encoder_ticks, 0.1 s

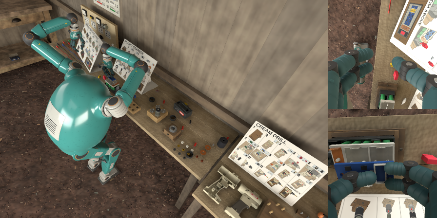R joints 137 14 -70 91 106 -93 18, 316 172 121, -1 0 -100, -1 100 0, 9, tips 0 -16 130, 12 11 131, -12 10 131. L joints 95 145 -48 117 -51 102 13, 261 468 235, -1 -1 -100, 100 6 -1, 26, tips 0 22 146, 12 -21 146, -12 -21 147. Torso joints 356. Base. Camera -348 -888 1075, 56 40 -73, 68 -73 11
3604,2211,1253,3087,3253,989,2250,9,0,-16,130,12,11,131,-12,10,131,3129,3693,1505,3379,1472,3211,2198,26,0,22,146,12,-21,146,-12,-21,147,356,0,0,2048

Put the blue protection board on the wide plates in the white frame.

3593,2201,1242,3088,3239,999,2259,0,0,-11,127,12,7,129,-12,6,129,3130,3694,1504,3379,1472,3210,2196,25,0,22,146,12,-20,146,-12,-21,147,356,0,0,2048
